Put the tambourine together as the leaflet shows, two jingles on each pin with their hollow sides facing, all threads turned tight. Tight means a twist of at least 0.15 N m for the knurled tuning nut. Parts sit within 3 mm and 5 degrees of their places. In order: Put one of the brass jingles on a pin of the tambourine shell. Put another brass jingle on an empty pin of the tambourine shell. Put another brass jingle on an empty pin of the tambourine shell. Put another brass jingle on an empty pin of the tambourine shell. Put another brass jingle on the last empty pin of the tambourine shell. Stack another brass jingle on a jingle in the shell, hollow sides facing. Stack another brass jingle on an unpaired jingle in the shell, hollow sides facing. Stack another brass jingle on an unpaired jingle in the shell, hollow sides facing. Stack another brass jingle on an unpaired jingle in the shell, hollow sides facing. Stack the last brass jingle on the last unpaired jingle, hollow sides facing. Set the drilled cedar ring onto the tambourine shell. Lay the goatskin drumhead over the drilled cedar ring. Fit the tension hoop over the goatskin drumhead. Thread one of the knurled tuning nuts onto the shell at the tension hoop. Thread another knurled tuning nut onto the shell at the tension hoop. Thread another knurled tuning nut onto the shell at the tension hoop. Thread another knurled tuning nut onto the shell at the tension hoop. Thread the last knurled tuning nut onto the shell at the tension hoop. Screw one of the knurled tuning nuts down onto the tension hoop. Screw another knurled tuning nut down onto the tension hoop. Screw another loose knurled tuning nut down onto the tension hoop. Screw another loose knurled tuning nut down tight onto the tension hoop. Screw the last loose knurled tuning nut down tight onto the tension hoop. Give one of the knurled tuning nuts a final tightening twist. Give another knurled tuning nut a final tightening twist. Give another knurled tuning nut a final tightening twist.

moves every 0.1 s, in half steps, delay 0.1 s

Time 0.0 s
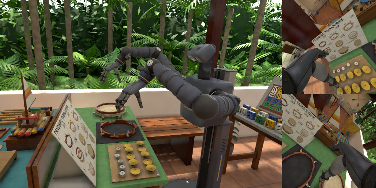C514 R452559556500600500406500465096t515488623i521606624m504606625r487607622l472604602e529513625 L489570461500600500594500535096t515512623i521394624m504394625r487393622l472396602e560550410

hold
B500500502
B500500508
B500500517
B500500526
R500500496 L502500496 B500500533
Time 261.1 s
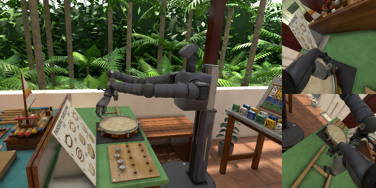C514 R449609627500600500536500407038t515520624i524573625m506573625r490540566l478539559e504584679 L433621559500600500546500589016t515469624i524439625m506436625r490457556l478458551e515568540

L500506500
L500506500
L500508500
L500506500
L500506500i499504499
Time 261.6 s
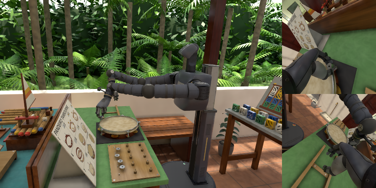C514 R449609627500600500536500407038t515520624i524573625m506573625r490540566l478539559e504584679 L434623559499600500546500589016t514469624i523439625m506436625r490457556l478458551e515570540

Lt501488497i499505499m500507497
Lt501487496m500508497
Lt501486496i499505498
hold
L502506500500510498500e501494482
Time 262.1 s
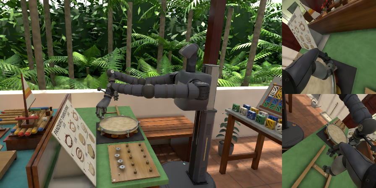C514 R449609627500600500536500407038t515520624i524573625m506573625r490540566l478539559e504584679 L433623559499600500546500589016t514469624i523440625m506436624r490457556l478458551e515570540

L502506500500526498500
L500506500500546498500
L502506500500564500500
L504506500500584500500e513494400
L504506500502600498500
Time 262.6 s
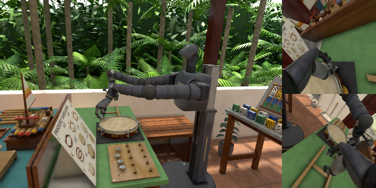C514 R449609627500600500536500407038t515520624i524573625m506573625r490540566l478539559e504585679 L434623559499600499582501557016t515469624i523440624m506436624r490457556l478458551e517568521

L504506500502606498500
L504508500502606500500e526508423
L504508500500596500500e520502447
L502506498500584500500e513512469
L502506498502578500500
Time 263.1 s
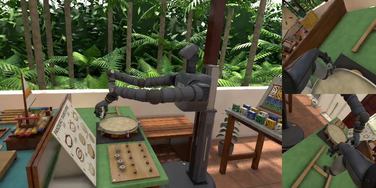C514 R450609627500600500536500407038t515520624i524573625m506573625r490540566l478539559e504585679 L435623559500600499597500477016t515469624i523440624m506437624r490457556l478458551e521568505

L500508496502576500500
L502508498500576500500
L502508500500574498500
L500508500500566498500
L500508500500550500500
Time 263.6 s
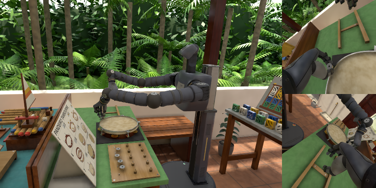C514 R449609627500600500536500407038t515520624i524573625m506573625r490540566l478539559e504585679 L435623559500600500561500421016t515469624i523440624m506437624r490457556l478458551e521575508

L502506500500526500500
L502506498
hold
L502506500500500498500
L502500500
